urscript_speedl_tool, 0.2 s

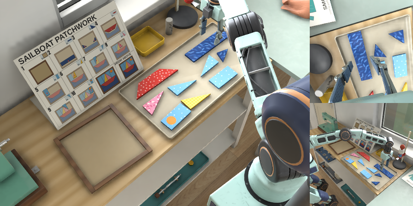R 214 1106 1080, -1 100 -1, 68 0 -74, 66. Base. Camera 1177, -1 83 56, 100 1 0

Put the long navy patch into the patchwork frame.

speedl(in_tool([-0.002, -0.010, 0.135, 0.00, 0.00, 0.00]), a=5)
rq_move(133)
set_base([0.000, 0.000, 0.00])
